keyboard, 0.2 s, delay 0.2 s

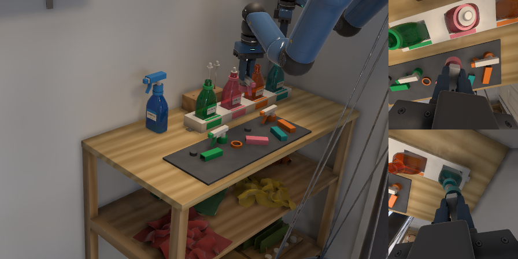R 394 574 2005, 0 100 0, 22 0 97, 17. L 227 634 1709, -1 100 2, 93 0 36, 17. Base. Camera 828, 3 45 89, 100 -7 0

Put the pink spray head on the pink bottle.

R> x8 L> a13 r19 w30 q20 x8
